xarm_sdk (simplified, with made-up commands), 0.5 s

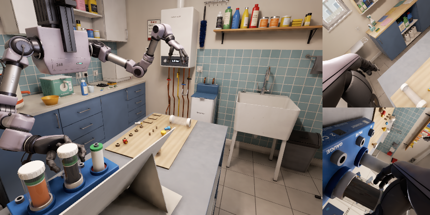R 632 -334 131, 97 -11 -23, 11 99 1, 65, tips 15 7 124, 24 87 125, 5 86 125, -11 41 65, -27 39 58. L 592 425 424, 0 0 -100, -100 0 0, 96, tips 15 12 123, 26 -105 124, 5 -106 125, -16 -106 122, -40 -102 103. Base. Camera 1149 -539 496, -54 77 -33, 82 57 1
right.set_servo_cartesian([632.3, -334.0, 130.7, 178.3, 76.9, 172.0])
right.set_gripper_position(574)
right.move_thumb(14.7, 6.8, 124.0)
right.move_index(24.1, 86.7, 125.4)
right.move_middle(5.0, 86.5, 125.4)
right.move_ring(-11.4, 40.7, 64.7)
right.move_little(-27.3, 38.5, 57.9)
left.set_servo_cartesian([592.2, 424.7, 423.6, 180.0, 0.0, -90.0])
left.set_gripper_position(850)
left.move_thumb(15.0, 12.0, 123.1)
left.move_index(25.9, -105.4, 124.4)
left.move_middle(5.0, -106.2, 125.3)
left.move_ring(-16.1, -106.3, 121.7)
left.move_little(-39.7, -102.0, 103.2)
base.move(0.0, 0.0, 0.0)

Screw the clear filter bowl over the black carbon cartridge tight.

right.set_servo_cartesian([632.7, -334.2, 201.5, 178.4, 76.9, 172.1])
right.set_gripper_position(571)
right.move_thumb(14.9, 7.0, 124.0)
right.move_index(23.7, 86.8, 125.5)
right.move_middle(5.0, 86.1, 125.4)
right.move_ring(-11.4, 39.6, 66.3)
right.move_little(-27.5, 38.2, 59.1)
left.set_servo_cartesian([592.3, 424.6, 423.7, 180.0, 0.0, -90.0])
